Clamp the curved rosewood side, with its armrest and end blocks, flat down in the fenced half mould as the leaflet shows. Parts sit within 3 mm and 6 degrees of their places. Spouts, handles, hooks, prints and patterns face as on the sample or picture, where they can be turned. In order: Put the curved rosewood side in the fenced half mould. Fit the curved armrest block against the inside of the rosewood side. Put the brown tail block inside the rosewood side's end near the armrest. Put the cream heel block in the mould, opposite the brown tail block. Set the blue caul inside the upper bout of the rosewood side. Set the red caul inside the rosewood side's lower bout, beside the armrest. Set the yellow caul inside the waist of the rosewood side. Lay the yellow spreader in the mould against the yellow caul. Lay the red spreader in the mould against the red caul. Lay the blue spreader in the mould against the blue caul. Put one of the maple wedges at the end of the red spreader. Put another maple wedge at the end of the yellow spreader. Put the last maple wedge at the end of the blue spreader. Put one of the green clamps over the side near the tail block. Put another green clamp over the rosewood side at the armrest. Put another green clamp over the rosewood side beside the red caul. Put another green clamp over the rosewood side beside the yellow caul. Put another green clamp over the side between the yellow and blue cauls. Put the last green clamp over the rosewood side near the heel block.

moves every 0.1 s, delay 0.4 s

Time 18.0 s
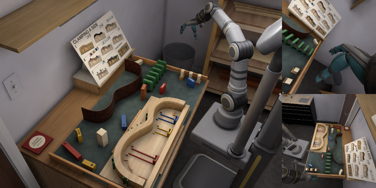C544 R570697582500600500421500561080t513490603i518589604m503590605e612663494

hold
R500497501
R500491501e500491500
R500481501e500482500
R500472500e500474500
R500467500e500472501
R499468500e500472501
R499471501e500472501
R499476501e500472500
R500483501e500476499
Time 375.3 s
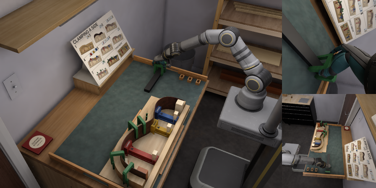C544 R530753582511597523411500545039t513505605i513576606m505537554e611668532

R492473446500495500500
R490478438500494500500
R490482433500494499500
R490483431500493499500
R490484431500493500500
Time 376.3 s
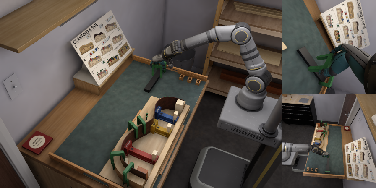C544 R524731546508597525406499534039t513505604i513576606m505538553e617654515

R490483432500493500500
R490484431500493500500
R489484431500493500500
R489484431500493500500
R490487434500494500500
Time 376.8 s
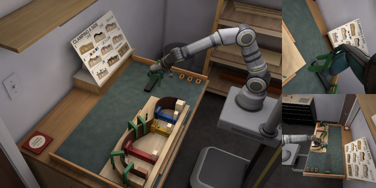C544 R519725518506597525403499525039t513505604i513576606m505538553e616653507

R491492440499494500500
R493501450499495500500
R494510463
R496516477500498500500
R498516489e491507499
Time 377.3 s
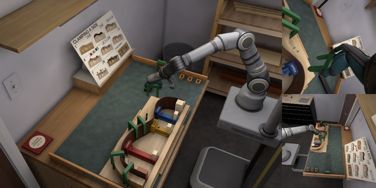C544 R515719489504597526401499516039t513505604i513576606m505538553e611655500

R500512497500499500500
R501507500
hold
hold
hold
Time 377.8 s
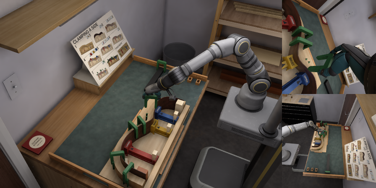C544 R513723476503597526401500512039t513505604i513576606m505538553e606658498

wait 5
R503504503499501501500
R505508505498501501500
R505513508494501502500
R504516510490500501500
R503519510486500502500
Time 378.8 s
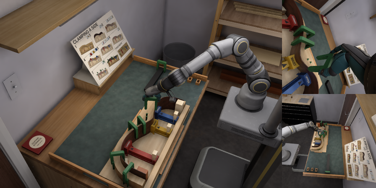C544 R513724476503597526401500511039t513505604i513576606m505538553e606658498

R502520510485500501500
R501520509486500502500
R500518508488500501500
R500515506
R500511504
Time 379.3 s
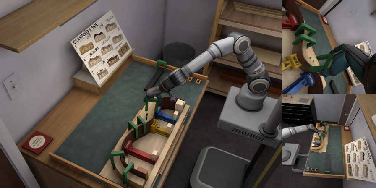C544 R514731479501599514401499512039t513505604i513576606m505538553e608657502

R501506505
R501503506
R500501502506500499500
R499500495513500499500
R498501488518500498500
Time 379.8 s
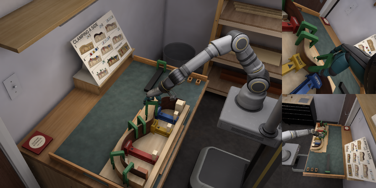C544 R514737481499600502401499512039t513505604i513576606m505538553e608658504

R498502486519500498500
R498503488516500499500
R499505492511500499500
R499506495
R500506498
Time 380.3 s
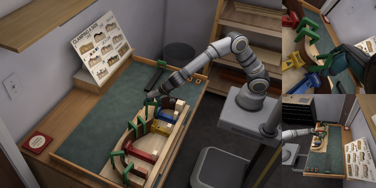C544 R514738480501599515401499512039t513505604i513576606m505538553e605659499

R500505500
hold
R500504501
hold
hold
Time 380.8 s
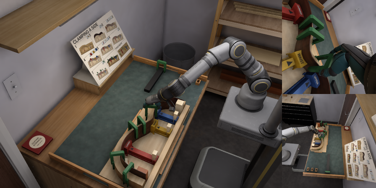C544 R514739477502596528401499512039t512505604i513576606m505538553e603661496

R500509501t504534494i503467495
R500514501500501500500t504536493i503466494
R500518501i503465494
R500519502
R500518502
R500516502499501499500t506536492
R500513502
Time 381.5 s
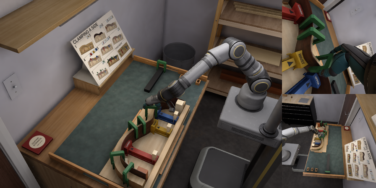C544 R513741477502596528401498512038t511505604i513575606m505538553e602662495

hold
R500510502
Rt505536493
hold
hold
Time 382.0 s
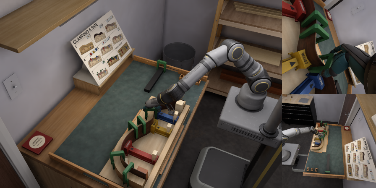C544 R513745477502596528401498514038t510505604i513575606m505538553e601663495

R500505502500500500500t503519499i501482500
R500501502t501500500i500500501
R500500502t501499500i500501500
Rt500499500i500501500
Rt500499500i500501500
Rt500498500i500502500
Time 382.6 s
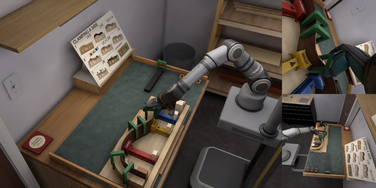C544 R513745477502596528401498514040t509504604i513576606m505538553e601663494

Rt502492500i500507500m500499504
Rt502494500i499507499
Rt503497500i500504499m500499509
R500499501i500499500m500501507
R500496501i500496500m500500506
R500490501t501498500i499500500m500501507
R500479501m500500504
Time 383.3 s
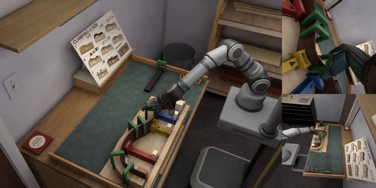C544 R513745477502596528401498514052t511496604i513585605m505536556e601663495

R501470502i500502500m500501500
R502466507500501500500m500500497
R503468516
R506476531500503500500
R509486545500504500500
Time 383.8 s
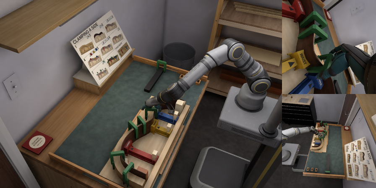C544 R513741477502596528401498514053t513495604i512584605m505537566e603661495

R511495559499505500500
R512503567499505500500e516490521
R513507572499506499500
R514509573500506499500
R514509573500506499500
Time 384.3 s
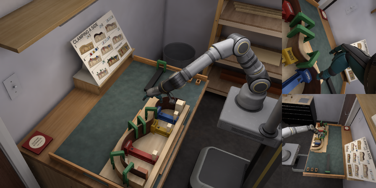C544 R515731487503596528401498517053t513494604i513584605m505537563e610656499

R514509573500506500500
R514509573500506500500
R514509573499507500500
R514509573499506500500
R514509574500506500500
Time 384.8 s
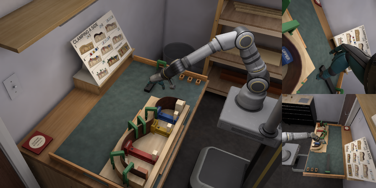C544 R521734516506596527403499525053t513495604i513584605m505537563e615654507

R513509573500506500500
R514509573500506500500
R513509573500507500500e501513532
R514509573500506500500
R513509571500506500500
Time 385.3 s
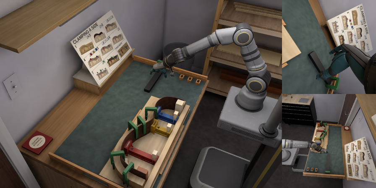C544 R526737546508596525406499533053t513495604i513584605m505537563e616655516

R512508566500505500500
R511507557500505500500
R509506547500504500500
R507504534500503500500
R504502522
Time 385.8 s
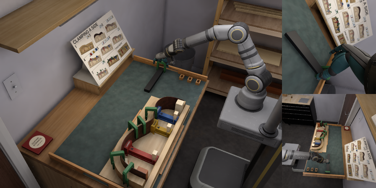C544 R532741575510597524409500541053t513495604i513584605m505537563e617661529

R502501512500501500500
hold
hold
hold
hold
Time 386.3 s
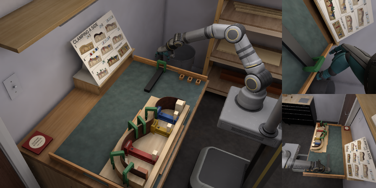C544 R535743591512597523411500545053t513495604i513584605m505537563e617666536

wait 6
R500503500
R499507500
R499514500
R498520500500499500500
R499524500
R499525500
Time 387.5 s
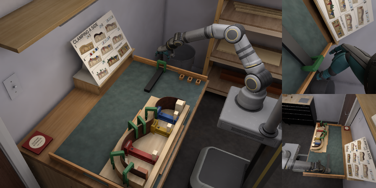C544 R535744592512597523411500546053t513495604i513584605m505537563e617667536

R500521500
R500514500
R500508500
hold
hold
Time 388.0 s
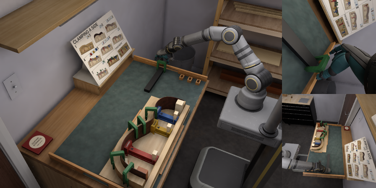C544 R535752592512597523411500545053t513495604i513584605m505537563e614670537

hold
Rt500505500i500497500
Rt500507500i500494500
Rt500507500
Rt500507500i500495500
Rt500507500i500495500
Rt500503500i500494500
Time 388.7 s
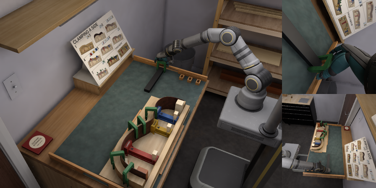C544 R535755592511597523411500545050t513497604i513582605m505537563e613671537

Rt500505501i500496501
Rt500510501i500492501m500500498
Rt500516500i500488501m500500497
Ri500487500
Ri501487500m500500497
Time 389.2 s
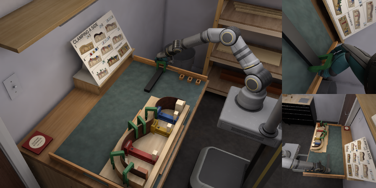C544 R535755592511597523411500545041t513503604i513576605m505537563e613671537

Rt500513499m500500497
hold
Rm500500497
hold
hold
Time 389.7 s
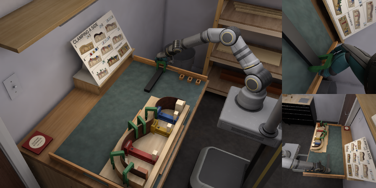C544 R535755592511597523411500545039t512505605i513576605m505537558e613671537

R500496500t502521498i501480499m500500498
R500490500t503529496i502472497
R500480500m500501498
R500471499500501500500t503530495i502471496
R501466495500502500500t502530495m500501499
R501464488500505500500
R501466474500510500500
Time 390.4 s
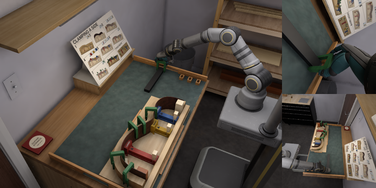C544 R535754592512597523411500545038t513505604i513576605m505537554e614670537

R501469460500515500500e501476467
R501473448500520500500
R502477441500523500500
R502479438500525500500
R502481436500526500500
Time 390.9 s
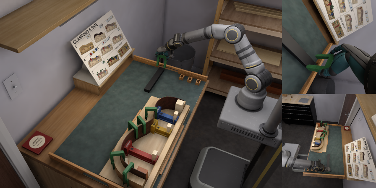C544 R535740587513597522414500551039t513505604i513576605m505538553e616662529

R502481436500526499500
R502482436499526499500
R502481436499526499500
R502482436499525500500
R502482436500525500500
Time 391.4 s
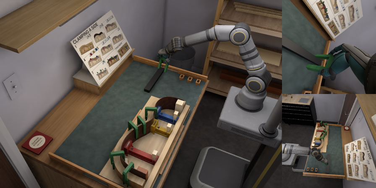C544 R536731562519597517435499576039t513505604i513576605m505538553e615655514

R502482436500525500500
R502482436500525499500
R502483438499525499500
R503488443499523499500
R503495450499520499500
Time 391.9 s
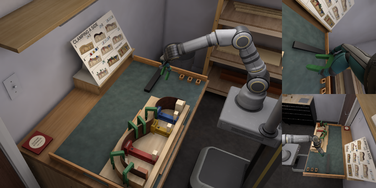C544 R536724536524597509466499594039t513505604i513576605m505538553e612655505

R502505462500515499500
R501513474500511500500
R501516486
R501514494
R501509499
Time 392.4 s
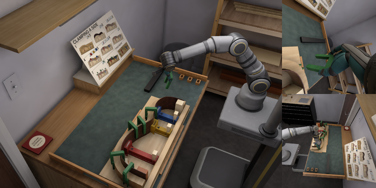C544 R537719511526597500498500600039t513505604i513576605m505538553e604660498

R500505501
hold
hold
hold
R501500501
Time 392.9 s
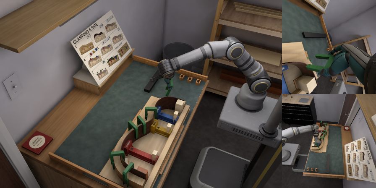C544 R537724506525597499505500600039t513505604i513576605m505538553e602662497

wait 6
R500499502
hold
hold
hold
R500500501500500499500
R500500501500500497500
R499501501500500494500
R499502501500500491500
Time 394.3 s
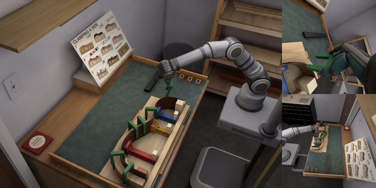C544 R537724506526597499505500600039t513505604i513576605m505538553e602662497

R498503501500500489500
R497504502500499487500t503529495
R497504502500499487500
R497503502500499488500
R498502501500500491500
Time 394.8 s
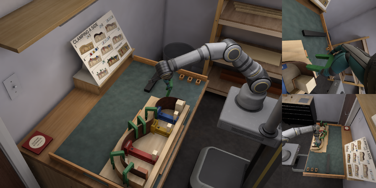C544 R537725506534594499505499600039t513505604i513576605m505538553e598666496

R499501501500500493500
R500502501
R501504501500500499500
R504508501501500505500e506490506
R507513501501500510500
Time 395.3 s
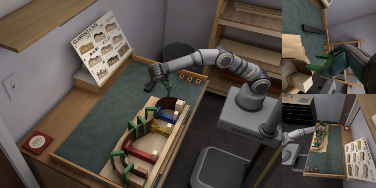C544 R536726506548588499505499600039t514505605i513576605m505538553e592675495

R509517501501500514500
R509519501500500516500
R508521500500500514500
R507522500500500511500
R505515500500500507500
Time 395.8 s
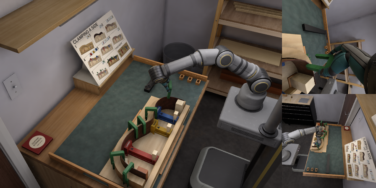C544 R538730507542591500504498600039t513505604i513576605m505538553e595671497

R504510501500500504500
R504506501
R505503501500500499500
R501501502500500494500
R495500502499500487500t500529495i502470496
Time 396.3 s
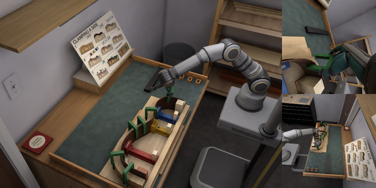C544 R540737506528596500505498600039t514506604i513576605m505538553e600665498

R489502503499500482500
R486503503499500481500
R489505503499500485500
R492506503499500490500
R496507502
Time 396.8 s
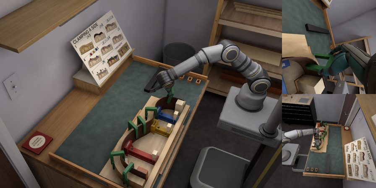C544 R540738506538592500505498600039t514505604i513576605m505538553e596669497

R498507502500500497500
R499506502
hold
hold
hold
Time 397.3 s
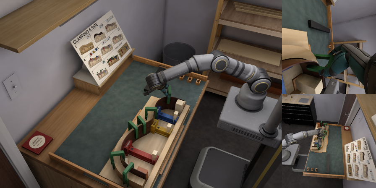C544 R536740507551586499504499600039t512505604i512576605m505538553e589680496

R500508501t504535493i503466494
R500513501t505536493i504465494
R500517501500501501500i504464494
R501518502
R501517502
R501515502500501500500
